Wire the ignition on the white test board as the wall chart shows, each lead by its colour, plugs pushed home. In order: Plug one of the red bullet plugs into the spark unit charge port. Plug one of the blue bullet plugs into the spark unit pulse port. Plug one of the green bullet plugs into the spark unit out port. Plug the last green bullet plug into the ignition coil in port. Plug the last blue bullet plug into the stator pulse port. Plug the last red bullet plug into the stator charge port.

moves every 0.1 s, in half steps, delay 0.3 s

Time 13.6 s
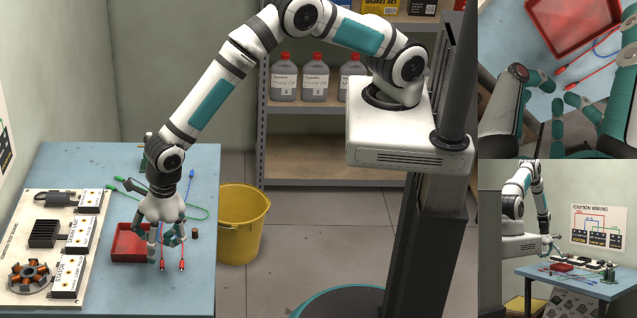C535 R459766545491600499599509507018t500483632i605466636m510514633r490514632l451484654e532636582

Ri486505506l514505496
Ri486505506l514505496
Ri485505505l514504495
Ri485505504l513504494
Ri485505503l513504493
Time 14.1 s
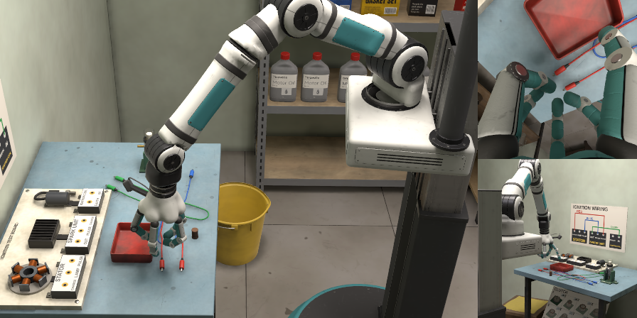C535 R459766545491600499599509507018t500483633i582473647m510514633r490514632l475492649e532636582

Ri485505502l513504493
Ri504498497l512504492
Ri485505501l512504492
Ri485505500l511504491
Ri485505501l511504491
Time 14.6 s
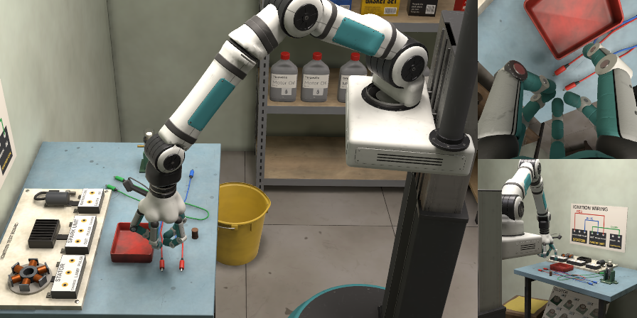C535 R459766545491600499599509507018t500483632i563480652m510514633r490514632l492497641e532636582

Ri485505499l510503490
Ri485505498l510503490
Ri486505498l509503489
Ri486505497l508504489
Ri486504496l508503489
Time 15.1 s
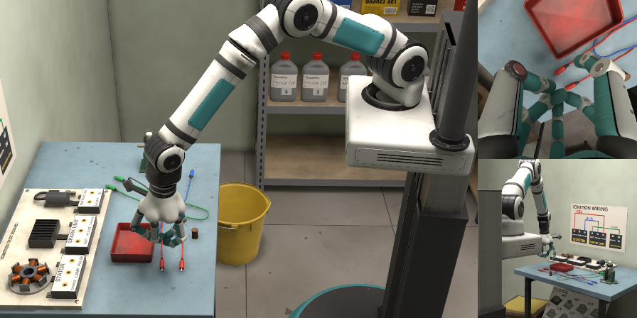C535 R459766545491600499599509507019t500483632i546485651m510515633r490514632l508502629e532636582

Ri486504496l506502489
Ri487504495l504501491
Ri487504494l502501493
Ri487504494l501501494
Ri494502500l501500494
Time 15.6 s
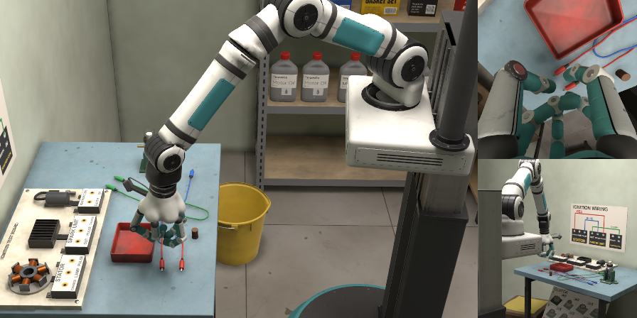C535 R459766545491600499599509507018t500483632i523492646m510514633r490514632l520506611e532636582

Ri492503497l500500495
Ri488504492l500500495
Ri488504492l500500495
Ri489504491l500500495
Ri490503491l500500495
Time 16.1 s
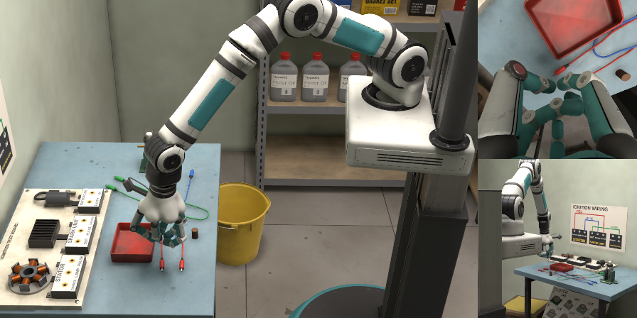C535 R459766545491600499599509507018t500483632i508497640m510514633r490514632l521507602e532636582

Ri490503490l499500495
Ri490503490l499500495
Ri491503489
Ri492503489r500499500
Ri492503489
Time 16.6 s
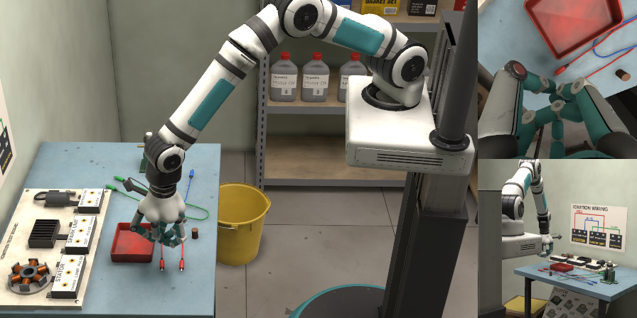C535 R459766545491600499599509507019t500484633i492502626m510514633r490515633l520507594e532636582

Ri493503489
Ri493503488
R502500502i493503488
R502516502i493502488
R502534504
R502548504l500499503
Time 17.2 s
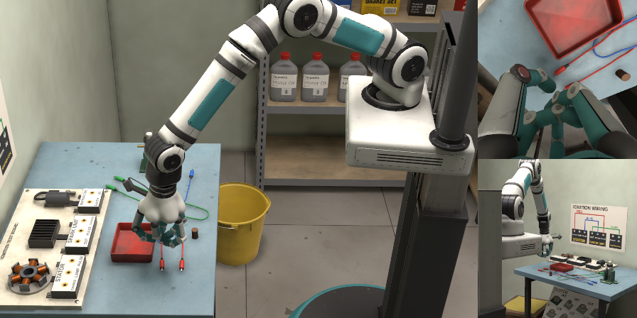C535 R459766545491600499599509507019t500483632i485505616m510514633r490514633l520507591e532636582

R500554504i494502489
R502554504
R502546502i494502489
R502534502i494502489
R504524502
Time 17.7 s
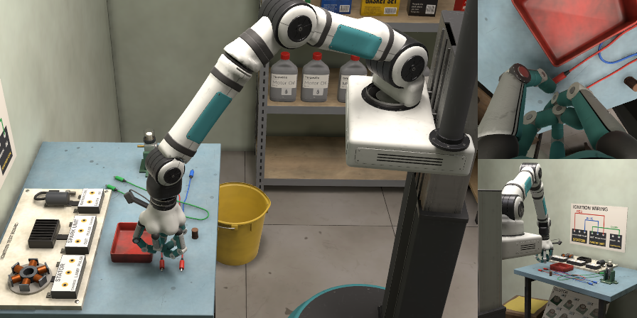C535 R459779545491600499599509507019t500483632i485505615m510514633r490514633l520508590e527645580

R502516502i494502489
R502512502
R502506502
R502502502i494502489
hold
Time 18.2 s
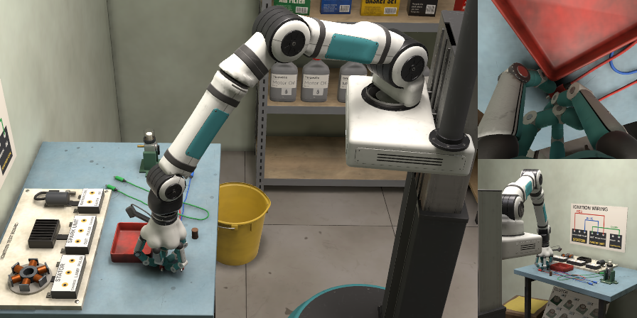C535 R459787545491600499599509507019t500483632i485505614m510514633r490514633l520508589e526649579

hold
hold
Rt500508502m496495501r504495501
Rt500511502
Rt500516493m496495500r504495500
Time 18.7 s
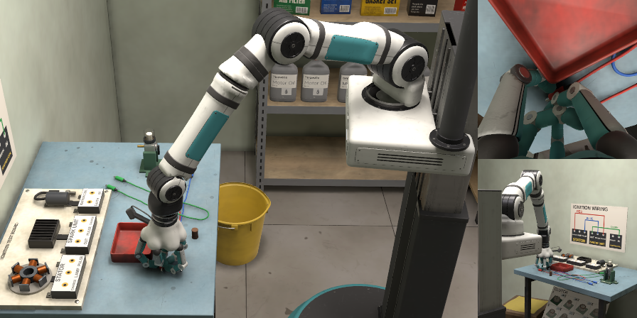C535 R459787545491600499599509507018t500483633i485505614m510514632r490514632l520508589e526650579

Rt500518487m496495500r503495500
Rt500518487m494491492r506491492
Rt500518487m495490492r505490492
Rt500518487m495490491r505490491
hold
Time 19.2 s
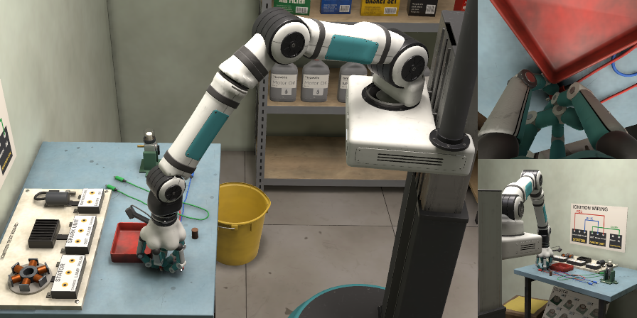C535 R458787545491600499599509507010t500490635i485505614m507512634r493512634l520508589e526650579

Rt500518487
Rm496489492
Rr504489492
hold
R508504502
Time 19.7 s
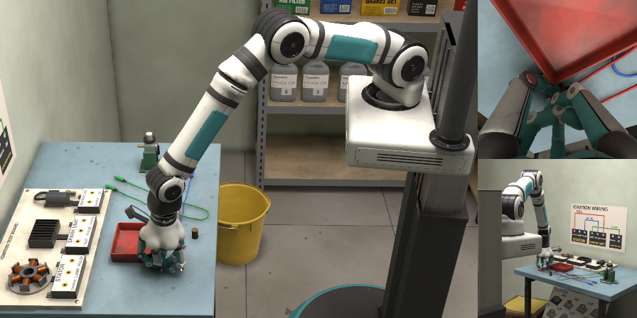C535 R458787545491600499599509507009t500493635i485505614m507514634r493514634l520508589e526650579

R508498502
R508492502
R504484502
R502476502
R502472502
R502470502
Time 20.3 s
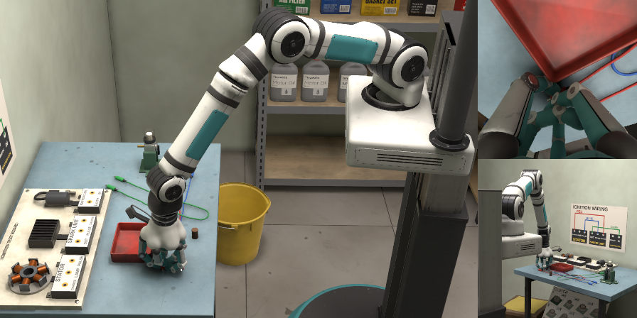C535 R459786545491600499599509507010t500493636i485505614m507514634r493514634l520508589e526649579

R502480502
hold
hold
R498480488500502500500
R496468472500506502500
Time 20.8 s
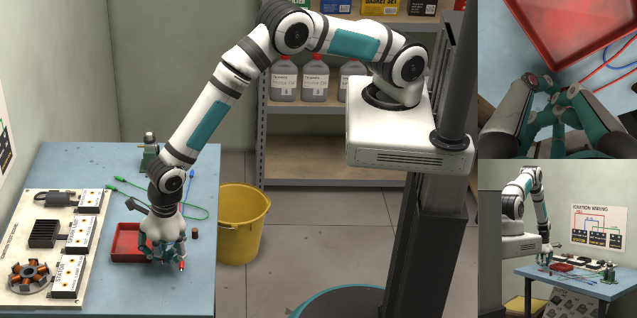C535 R459781545491600499599509507010t500494636i485505614m507515635r493515634l520508589e527645580

R492494448500514502500
R490530434500518500500
R492546456500514498500
R498542486
R500522502
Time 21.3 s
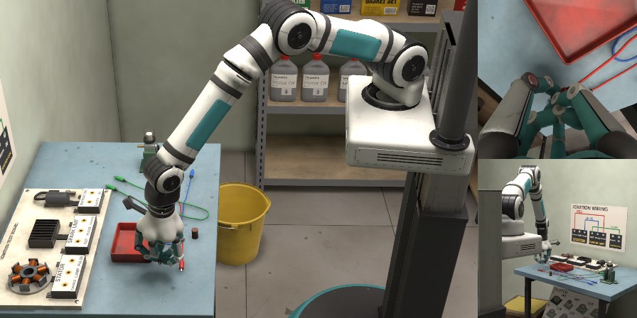C535 R457779537491600500600509500010t500494636i485505614m507515635r493515635l520508589e528651575

R502504502
hold
hold
Rt500503495m503503499r497503499
Rt500490502m507506502r493506502
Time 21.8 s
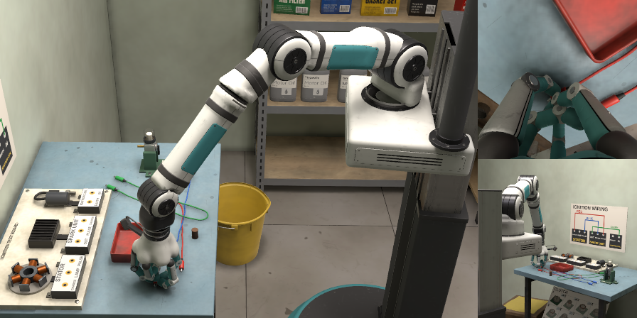C535 R456787533491600500600509495010t500494636i485505614m507515635r493515635l520508589e526656573

Rm511507506r489507506
Rt500490502m510502505r490502505
Rm504498503r496497503
Rt500500499m500495501r501494501
Rt500502500m496495501r504495501
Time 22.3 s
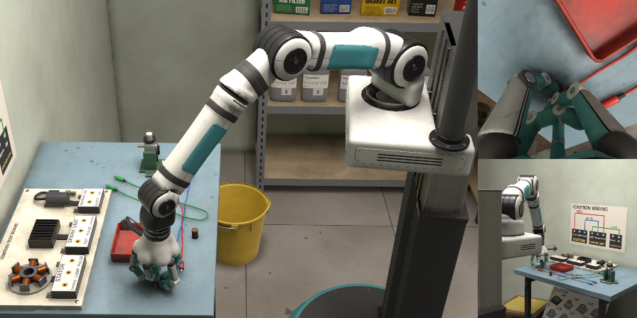C535 R456786533491600500600509496023t500487637i485505614m512519636r488519636l520508589e526656573

Rm493497501r507498501
Rm491499501r509501501
Rt500500501m492504502r508505502
hold
hold
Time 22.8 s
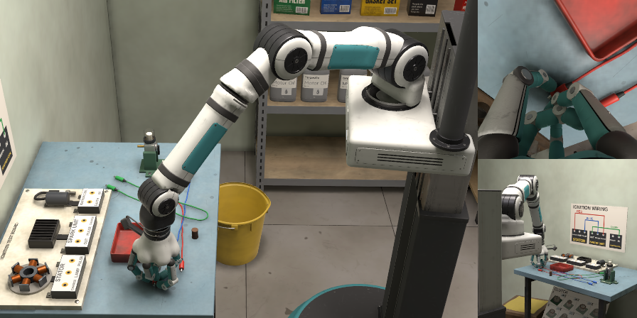C535 R456786533491600500600509496017t500485637i485505614m510513638r490513638l520508589e526656573

Rt500500501m510509506r489508506
R504500504t500499502m512507506r487506506
R506488504m514506506r485505506
R506474504t500499502m514507505r485506505
R504450502t500499502m511509505r489509505
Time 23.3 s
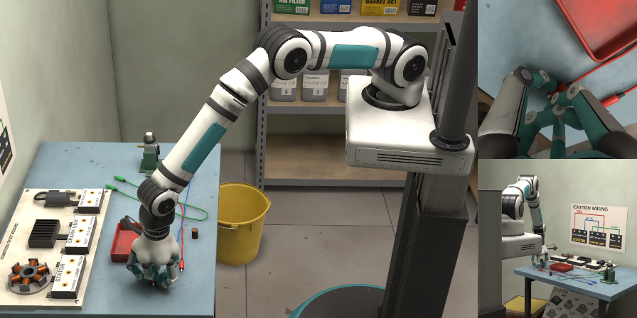C535 R455786533491600500600509496017t500485638i485505614m508515639r492516639l520508589e527656573

R502430502m499503503r502503503
R502424500t500499501m493498501r508498501
R502430500t500499501m492497500r508497500
R502456500t500499502m494495500r507495500
Rt500498502m496496500
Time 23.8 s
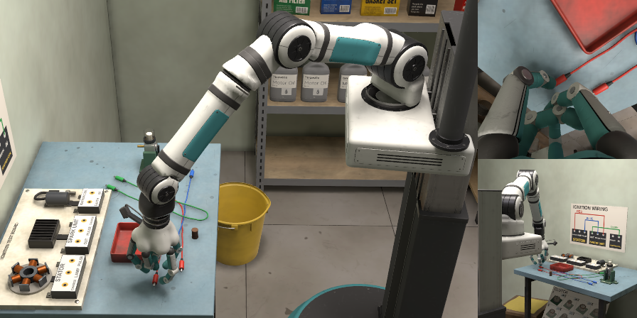C535 R456776533491600500600509496041t500483641i485505614m523524646r476524647l520508589e529648575

Rt500498503
Rt500497503
R502494502t500485502i509497513m497496490r503496490l489495530
R502480500t500481495i561480539m497496486r503495486l438479562
R502470500t500488491i620462519l374458544
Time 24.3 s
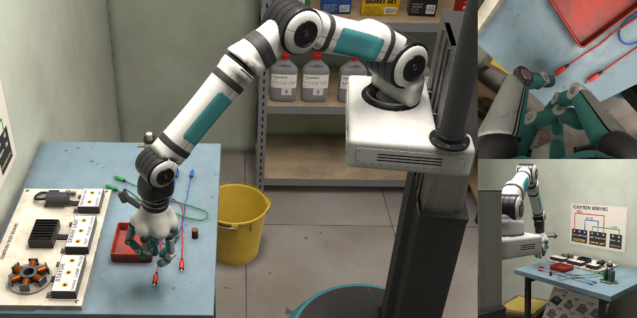C535 R456767533491600500600509496028t500481644i485505614m514519647r486519647l520508589e531643576

R502478500t500499487i615464496l374459514
R502492502t500506491
Rt500509496
Rt500507499
Rt500505500
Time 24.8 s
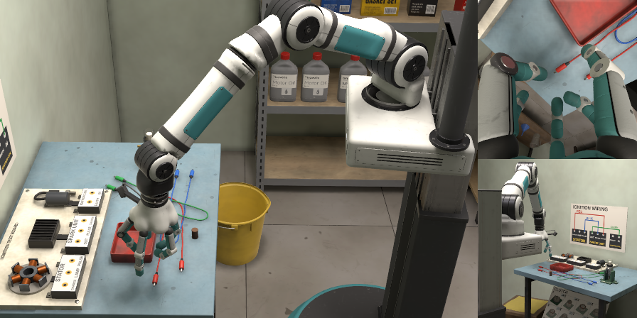C535 R456762532491600500600509496029t500467635i596469642m510514633r490513633l405469643e532640577

Rt500505500
Rt500506500
Rt500506500
Rt500501499r501500499
Rt500503498i498500502m498497498r502498498l501500501
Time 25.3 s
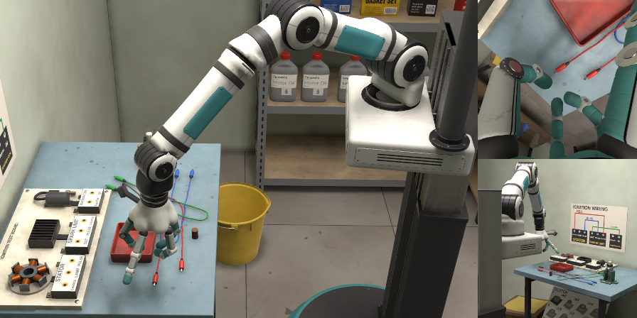C535 R456762532491600500600509496023t500477633i613464629m510514633r490513633l387464630e532640577

Rt500503500i500499500m500499500r500501500l500500499
Rt500503499i499500501m499498499r501499499l501500500
Rt500504498i497501503m498497498r502497498l503501502
Rt500500501i500501500m500501501r499501501l496499496
Ri501500499m501502501l496499496
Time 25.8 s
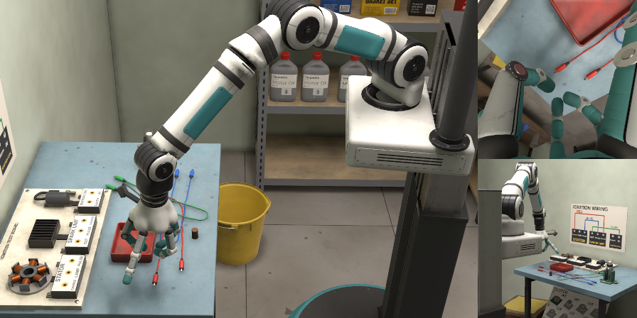C535 R456762532491600500600509496017t500482632i612463629m509513632r491513632l389464631e532640577

Rl496498496
Ri503499497l496498496
Rl496498496
Ri503499497
Rl496499496
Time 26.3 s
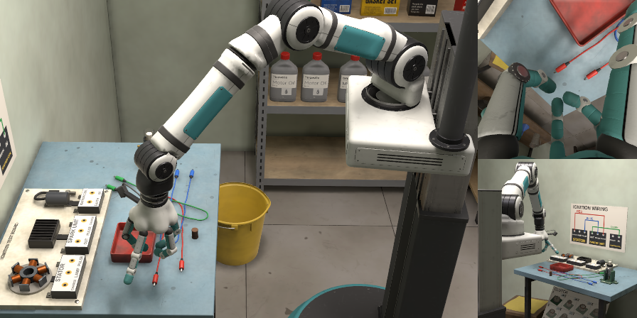C535 R456762532491600500600509496018t500483633i611464631m510514632r490514633l391464633e532640577

hold
Rl495499495
Rl505502504
Rl507502506
Rl512504510
Rl513504509
Rl513504508
Rl514504508
Rl514505507
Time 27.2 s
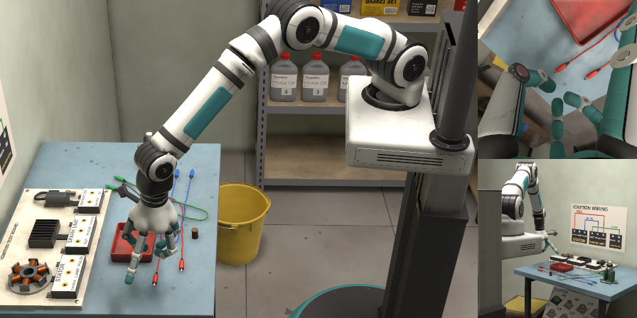C535 R456762532491600500600509496018t500483633i612464630m510514633r490514633l400467640e532640577

Rl514505506
Rl515505506
Rl515505505
Rl515505504
Rl515505503
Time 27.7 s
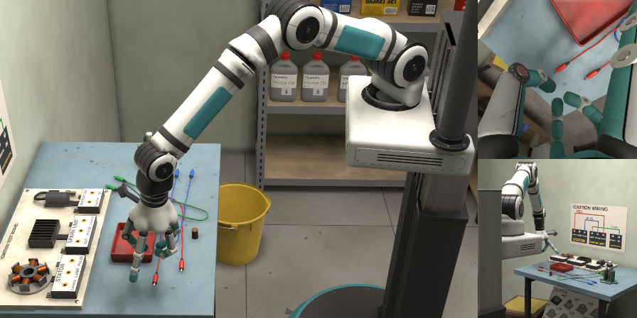C535 R456762532491600500600509496018t500483633i612464630m510514633r490514633l418474650e532640577

Ri504499495l515505502
Ri496501504l516505502
Ri491503508l516505501
Ri488504510l516505500
Ri487504509l516505499
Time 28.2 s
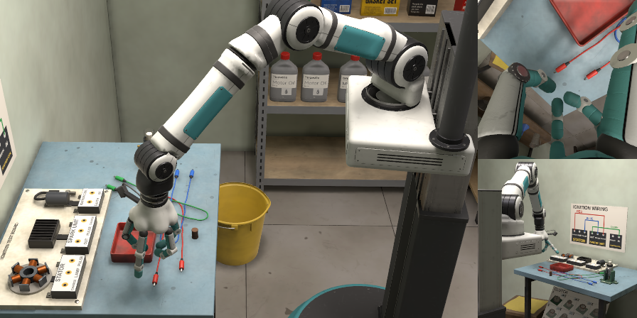C535 R456762532491600500600509496018t500483633i612464630m510514633r490514633l442481656e532640577

Ri487504509l515505498
Ri486504508l515505497
Ri486505507l515505497
Ri486505506l515505496
Ri485505506l515505495
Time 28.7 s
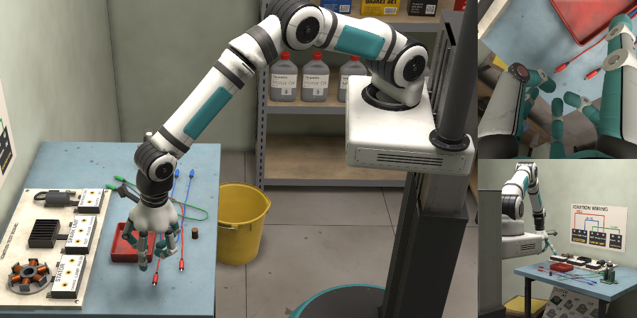C535 R456762532491600500600509496018t500483633i594469644m510514633r490514633l466489656e532640577

Ri485505505l514505494
Ri485505504l514504494
Ri485505503l514504493
Ri485505502l513504492
R504502504i485505502l513504492
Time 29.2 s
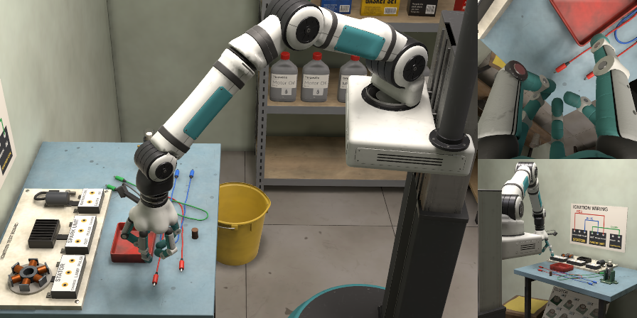C535 R456762532491600500600509496018t500483633i573477653m510514633r490514633l488496649e532640577

R504508504i485505501l512504491
R502510506500498500500i485505500l512504490
R502510506i485505499l509503492
R502510504i485505498l507503492
R502506504i485505498l505503494
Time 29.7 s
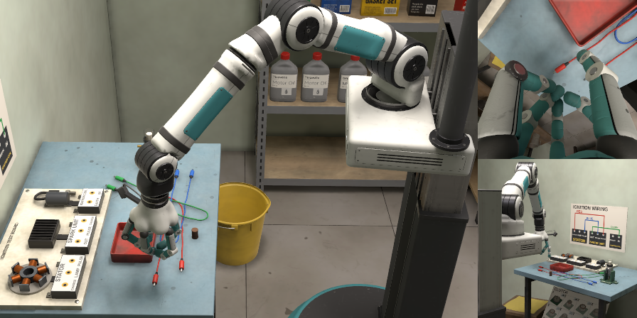C535 R456764533491600500600509496019t500483633i550484656m510514633r490514633l506502638e532641576

Ri485505497l504503494
R502498502i485505496l503503494
Ri486505495l502502495
Ri486504495l502502495
Ri490503496l502502495
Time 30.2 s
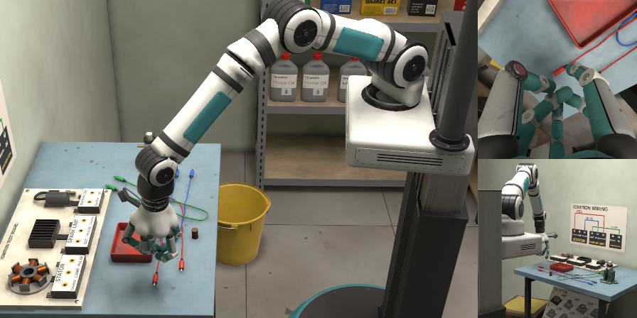C535 R456766533491600500600509496019t500483633i528491653m510516633r490514633l515504629e531642576

Ri487504493l502501495
Ri487504493l502501495
Ri487504492l501501495
Ri488504491l501501495
Ri488504491l501500495
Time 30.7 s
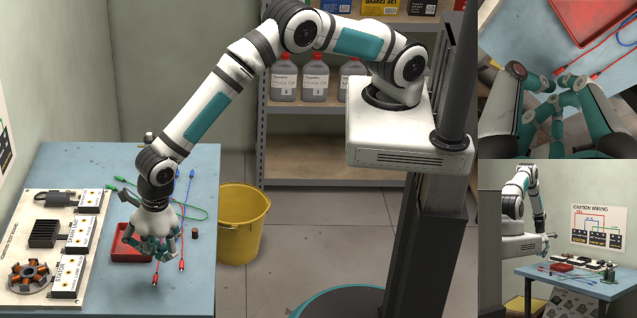C535 R456766533491600500600509496019t500483633i509497645m510514633r490514633l519506621e531642576

Ri489504490l501500495
Ri489504490l501500495
Ri490504490l501499495
Ri490504489l501499495
Ri491505489l501499495
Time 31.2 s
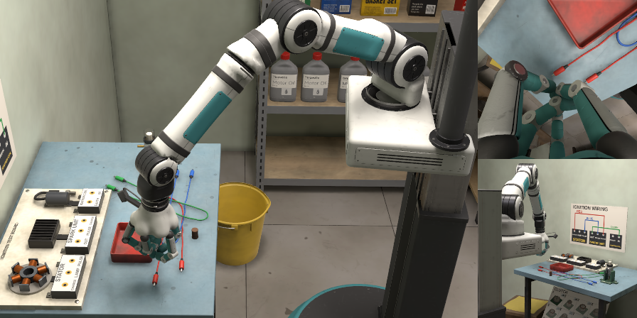C535 R456766533491600500600509496019t500483633i494501635m510514633r490514633l520508612e531642576

Rt500500499i492505490l500499495
Ri492504490l500499496
R504504504i493504490l500499496
R504522508l500498495
R502540514i494504491l500498495
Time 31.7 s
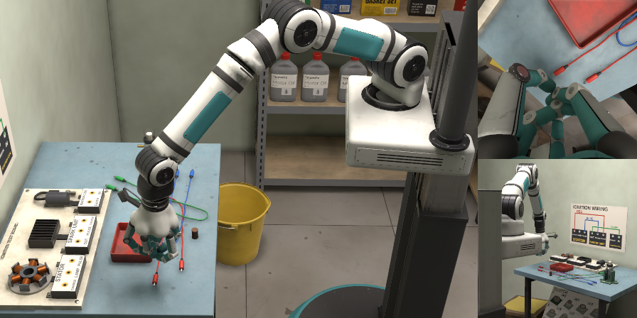C535 R456766533491600500600509496019t500483633i487502628m510514633r489515633l521508603e531642576

R502552514i494503491l500498496
R502556512i494503491l500498496
R504552508i495503491
R504542506i495503491
R502530504i495503491l500499500
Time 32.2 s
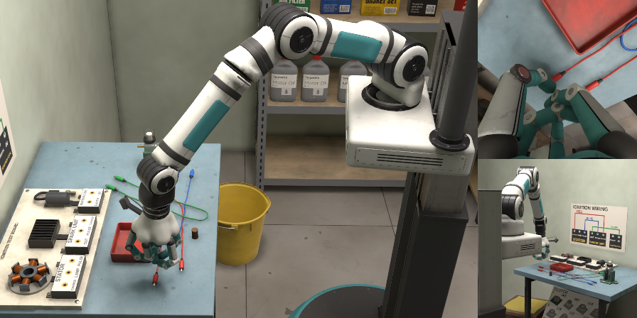C535 R456776536492600500600508496019t500483632i485504623m510514633r490515633l520508595e528649576

R502522502i495503491
R502514500i495503491
R504510502i495503491
R502504502i495502491
R502502502i495502490
